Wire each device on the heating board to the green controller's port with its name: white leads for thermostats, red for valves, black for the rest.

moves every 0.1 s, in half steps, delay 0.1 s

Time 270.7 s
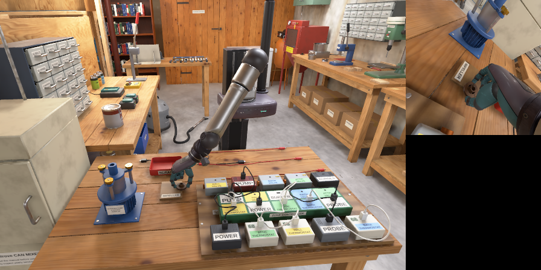C528 R475664450496600500401496489024t515520624i515573625m506544564r490541557l479541552e549545489

R499480504500472500500r500501499
R497482503500456500500
R492488503500444500500
R488490504500436500500
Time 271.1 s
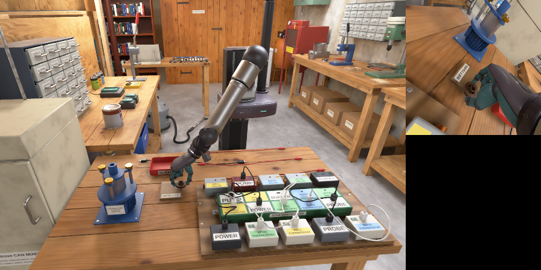C528 R474661450496600499402496480024t515520624i515573625m506545563r490542556l478542551e550542491

R485494505498432499500
R483496506498428499500e494526487
R483498506498428499500
R483498504500428500500
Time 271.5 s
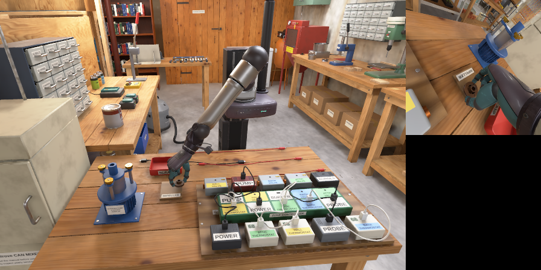C528 R472660451496600497420496441024t515520624i515573625m506545563r490543556l478542551e549544490

R483498504500430500500
R481498503498430499500
R483498504498430499500e436526498
R483498504498428499500
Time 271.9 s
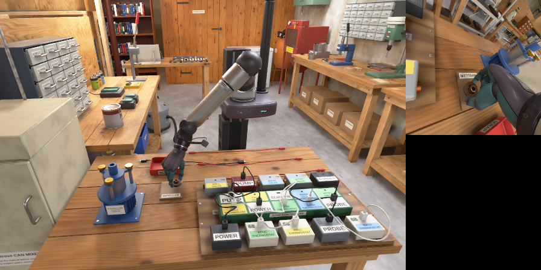C528 R469660451498600497451496413024t515520624i515573625m506545563r490543556l478542551e542547489

R483498504500428500500
R483500504500430500500
R485502505498436499500
R487504506498442499500
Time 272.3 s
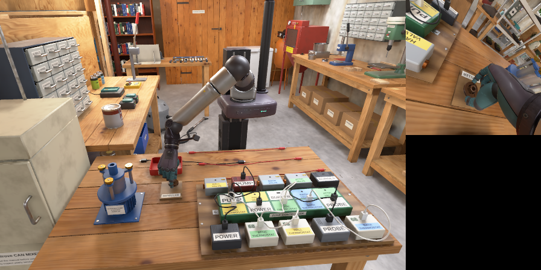C528 R466660451499600496492496400024t515520624i515573625m506545563r490543556l478542551e531552489

R491506505499450497500
R497506503500460500500
R499508502500472500500
R502508501500482500500
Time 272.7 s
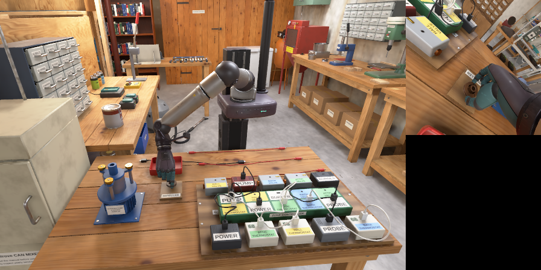C528 R464661452501600496523496403024t515520624i515573625m506545563r490543556l478542551e522557490

hold
hold
hold
hold
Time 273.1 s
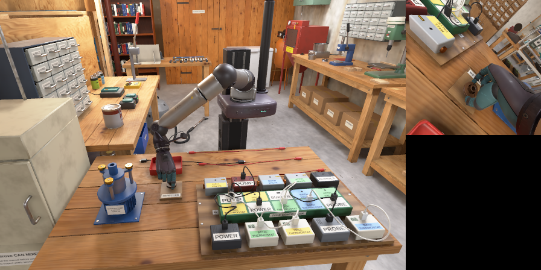C528 R464662452501600496531496405024t515520624i515573625m506545563r490543556l478542551e521559490

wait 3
R501502503
R501506503
R501508503
R502508501
hold
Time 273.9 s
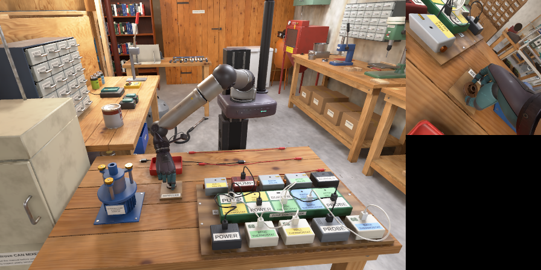C528 R464664452501600496531496405024t515520624i515573625m506545563r490543556l478542551e520560490

R501504503
R501504503500498500500
hold
hold
R501498503
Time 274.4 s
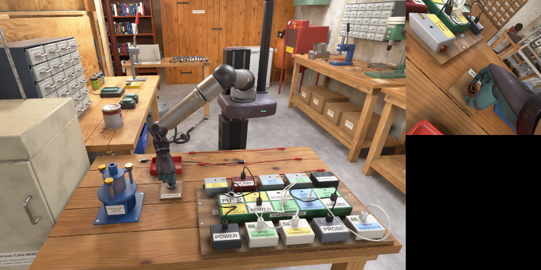C528 R464664452501600496531496405024t515520624i515573625m506545563r490543556l478542551e520560490

hold
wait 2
Rt500510499i502491499
R502502501t500504500i501496500
R502504501t500499500i500501500
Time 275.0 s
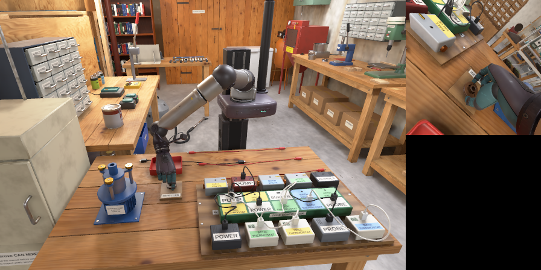C528 R464664452501600496531496405024t515520624i515573625m506545563r490543556l478542551e520560490

Rt500497500i499502500
Rt500495500i499504500
Rt500491500i500507500m500499504r500500503l500499503
Rt500491500i500507500m500498507r500499504
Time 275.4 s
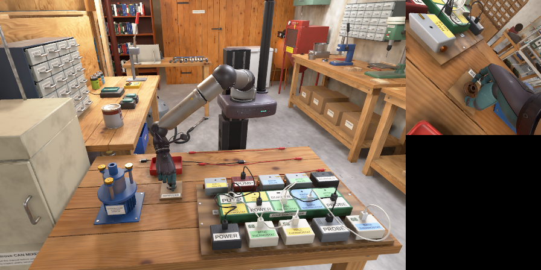C528 R464664451501600496531496405028t515518624i515577626m506545563r490543556l478542551e520560490

Rt500490500i501504500m500498508r500498507l501498506
Rt499491500i500501500m500500506
Rm500501504r500500504l500500503
Rt500494500m500501503r500500502l500500502
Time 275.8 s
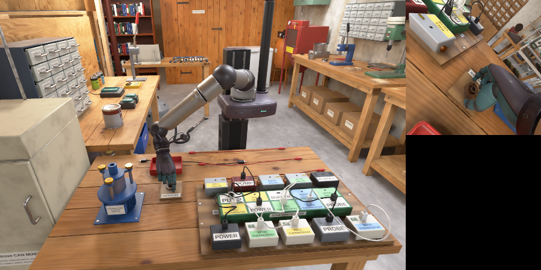C528 R464664451501600496532496405036t515511624i515582626m506543572r490541563l479539557e520560490

Rt500495500r500500502l500500502
hold
R500500504t500498500r500500502
R500492504t500499500
R500474504
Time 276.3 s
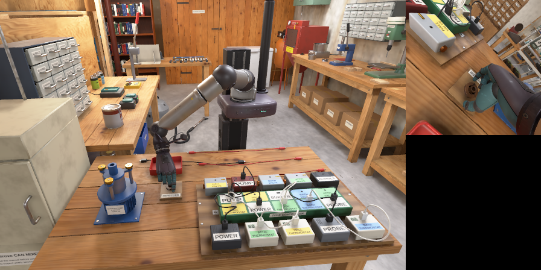C528 R464664451501600496532496405040t515508624i515582626m506544574r490541565l478540559e520560490

R501450503t500502501
R502430501t500504500
R501420503
R501430503
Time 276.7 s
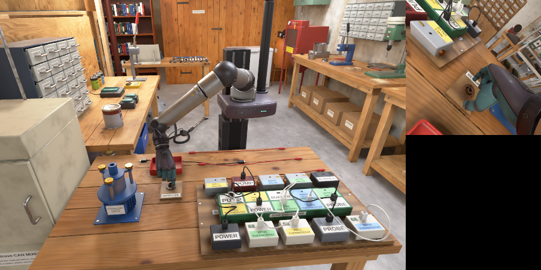C528 R464657451501600496532496405039t515509625i515582626m506544574r490541566l479540559e522556491

R501448503
R502468501
hold
hold
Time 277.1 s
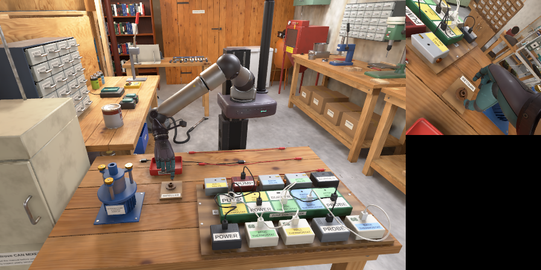C528 R464647451501600496531496405036t515511624i515582626m506544574r490541566l479540559e524550492

hold
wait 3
R510482506496494500500t500509500i500491500
R525466512492484499500t500511500i500488500
R551458523486470497500t500511500i500488500
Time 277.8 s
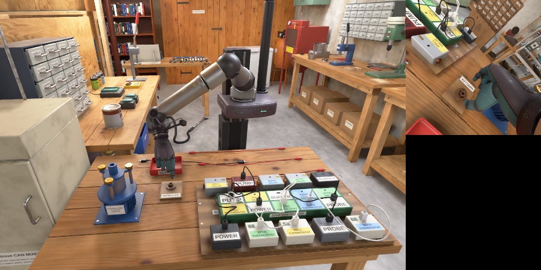C528 R465647452501600496532495405034t515513624i515580626m506544574r490541566l479540559e524549492

R575460534480458496500t500510500
R599474544476448495500t500508500i500494500
R614484550472442495500t500501500i501495499r500500499
R624494552473438493500t500504499i501489498m500500498r500500498l500500499
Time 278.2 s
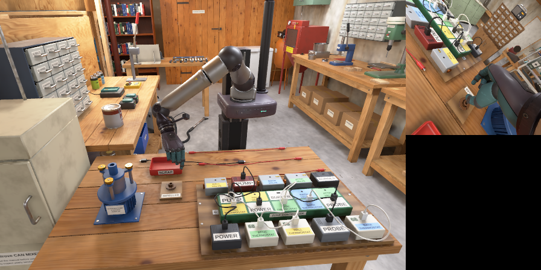C528 R476640456505599486551485415015t515526624i515569626m506544574r490541566l479540559e526542495

R627498553471436493500t500500499i500497500m500500501r500499500l500499500
R627500553471434493500t500505499i500496499m500500499r500500499
R627500553471434493500t500500501i500502500m500500501r500500501
R627500553471434493500t500504500i500497499m500500499r500500499l501500499e528496494
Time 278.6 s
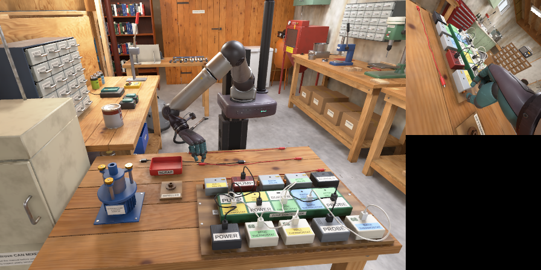C528 R497639464515595473577471443009t515528623i516562625m506544574r490540565l478539559e529538497

R627502553473436493500t500498501i500502501m500500501r500500501l501500500
R628502551471436493500t500499500i499504501
R626502550471436493500i499504501l500500501
R626502552470434494500
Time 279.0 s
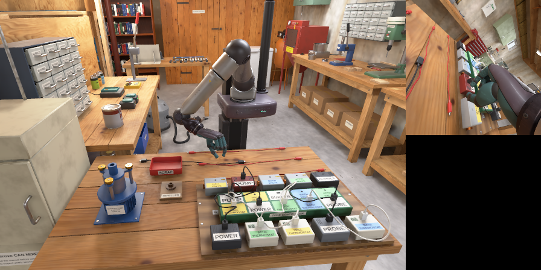C528 R519639472530589466591462481009t515529624i516563625m506544574r490540566l479539559e534537496

R626502550472434495500
R626502550472434495500
R627502549473436493500
R624502550471436493500
